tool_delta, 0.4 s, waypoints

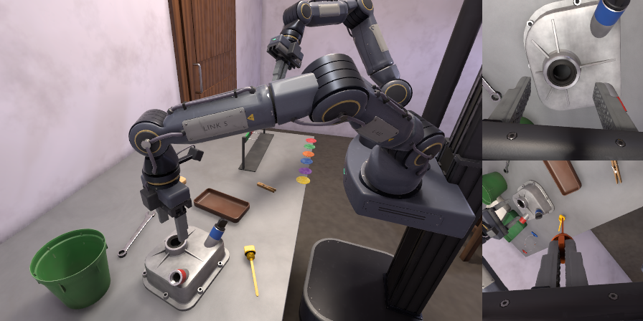R 107 183 786, -30 77 -56, 73 56 39, 5. L -153 405 414, 1 100 0, 70 0 -71, 68. Camera 532, 0 50 86, 100 1 0

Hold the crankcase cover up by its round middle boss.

R515520457501507412495 L500501500500499500500
